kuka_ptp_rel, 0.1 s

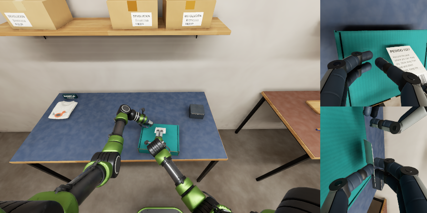R joints -36 4 91 -18 -76 43, 585 2 153, 91 -9 -41, 41 -2 91, 0, tips 0 -7 145, 12 7 146, -12 6 147. L joints 1 30 56 60 -88 69, 663 84 131, 18 -35 -92, -22 -93 31, 4, tips 0 11 146, 12 -10 147, -12 -10 147. Torso joints 749. Base. Head 0 48. Camera 113 1 953, 67 0 -74, 0 -100 0

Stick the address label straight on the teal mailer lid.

R: PTP_REL {A1 0.01, A2 0.10, A3 -0.47, A4 -0.03, A5 0.36, A6 0.12}
R: GRIP(0.2)
L: PTP_REL {A1 0.04, A2 0.88, A3 -2.00, A4 0.76, A5 0.22, A6 1.24}
L: GRIP(3.8)
